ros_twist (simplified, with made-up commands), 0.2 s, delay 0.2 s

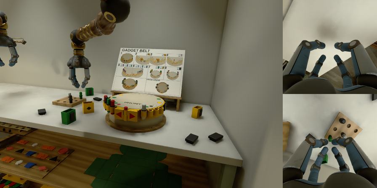R 673 -4 111, 0 0 -100, 27 96 0, 24, tips 0 -22 179, 22 0 178, 0 22 179, -22 0 179. L 640 519 215, 0 0 -100, 0 -100 0, 50, tips 0 35 179, 34 0 178, 0 -35 179, -35 0 179. Base. Camera -138 -578 303, 95 21 -25, 23 -97 4

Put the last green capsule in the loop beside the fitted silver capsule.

right_twist: {linear: {x: 0.000, y: -0.002, z: -0.080}, angular: {x: 0.00, y: 0.00, z: 0.00}}
right_gripper: {position: 0.025}
right_thumb: {thumb_x: 0.000, thumb_y: 0.000, thumb_z: 0.000}
right_index: {index_x: 0.000, index_y: 0.000, index_z: 0.000}
right_middle: {middle_x: 0.000, middle_y: 0.000, middle_z: 0.000}
right_ring: {ring_x: 0.000, ring_y: 0.000, ring_z: 0.000}
left_twist: {linear: {x: 0.000, y: 0.000, z: 0.000}, angular: {x: 0.00, y: 0.00, z: 0.00}}
left_gripper: {position: 0.050}
left_thumb: {thumb_x: 0.000, thumb_y: 0.000, thumb_z: 0.000}
left_index: {index_x: 0.000, index_y: 0.000, index_z: 0.000}
left_middle: {middle_x: 0.000, middle_y: 0.000, middle_z: 0.000}
left_ring: {ring_x: 0.000, ring_y: 0.000, ring_z: 0.000}
cmd_vel: {linear: {x: 0.000, y: 0.000}, angular: {z: 0.00}}
